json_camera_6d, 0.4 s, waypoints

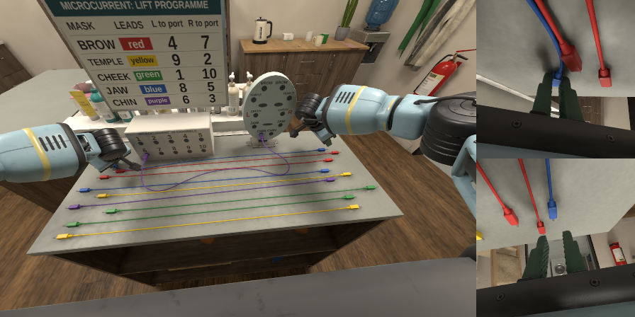R 352 -70 653, 62 41 67, -24 -71 66, 21. L -480 19 626, -55 29 78, -52 62 -59, 11. Base. Camera 486, 0 -68 -73
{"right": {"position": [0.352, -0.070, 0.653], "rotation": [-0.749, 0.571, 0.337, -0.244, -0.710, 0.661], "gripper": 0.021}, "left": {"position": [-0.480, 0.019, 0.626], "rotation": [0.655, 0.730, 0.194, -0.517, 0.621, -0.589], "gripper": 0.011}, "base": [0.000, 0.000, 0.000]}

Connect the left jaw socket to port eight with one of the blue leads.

{"right": {"position": [0.348, -0.054, 0.673], "rotation": [-0.739, 0.596, 0.313, -0.290, -0.701, 0.651], "gripper": 0.025}, "left": {"position": [-0.480, 0.019, 0.627], "rotation": [0.653, 0.735, 0.183, -0.530, 0.616, -0.582], "gripper": 0.000}, "base": [0.001, 0.000, 0.000]}
